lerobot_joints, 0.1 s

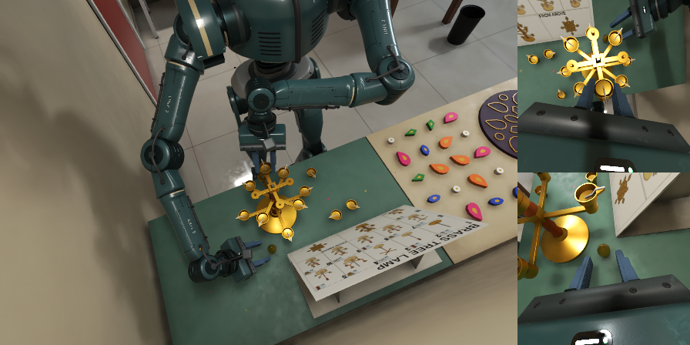R joints 53 40 -69 45 -61 76 -108, 517 -271 60, -7 70 -71, 99 10 0, 43. L joints 78 -13 -85 94 -123 95 80, 355 -181 255, 35 -14 -93, -38 -93 0, 30. Torso joints 452. Base. Camera 691 -263 913, -45 8 -89, 36 93 -9
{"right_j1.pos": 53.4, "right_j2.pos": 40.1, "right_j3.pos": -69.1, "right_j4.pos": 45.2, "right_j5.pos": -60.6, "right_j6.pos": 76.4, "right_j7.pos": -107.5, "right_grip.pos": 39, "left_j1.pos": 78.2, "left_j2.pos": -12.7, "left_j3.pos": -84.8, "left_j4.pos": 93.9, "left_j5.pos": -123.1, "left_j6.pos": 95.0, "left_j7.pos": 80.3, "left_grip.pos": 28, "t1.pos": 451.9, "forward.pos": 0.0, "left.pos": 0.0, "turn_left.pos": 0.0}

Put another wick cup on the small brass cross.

{"right_j1.pos": 53.4, "right_j2.pos": 40.0, "right_j3.pos": -69.1, "right_j4.pos": 45.2, "right_j5.pos": -60.6, "right_j6.pos": 76.4, "right_j7.pos": -107.5, "right_grip.pos": 39, "left_j1.pos": 77.6, "left_j2.pos": -12.6, "left_j3.pos": -85.6, "left_j4.pos": 93.8, "left_j5.pos": -123.7, "left_j6.pos": 94.4, "left_j7.pos": 80.4, "left_grip.pos": 0, "t1.pos": 451.9, "forward.pos": 0.0, "left.pos": 0.0, "turn_left.pos": 0.0}
